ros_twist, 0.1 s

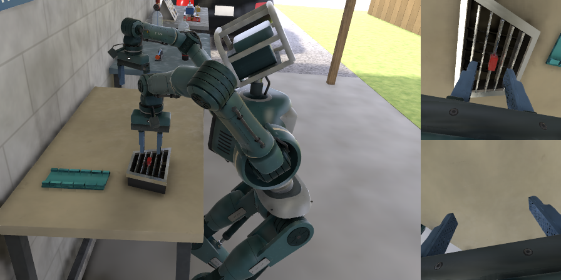R 399 -301 183, 1 0 -100, 76 -65 0, 104. L 355 31 98, 2 0 -100, 98 -18 2, 39. Base. Camera 400 969 656, -21 -85 -48, -98 20 7

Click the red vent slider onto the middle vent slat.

right_twist: {linear: {x: 0.000, y: 0.000, z: 0.000}, angular: {x: 0.00, y: 0.00, z: 0.00}}
right_gripper: {position: 0.104}
left_twist: {linear: {x: -0.085, y: -0.011, z: 0.134}, angular: {x: -0.02, y: -0.01, z: 0.00}}
left_gripper: {position: 0.079}
cmd_vel: {linear: {x: 0.000, y: 0.000}, angular: {z: 0.00}}
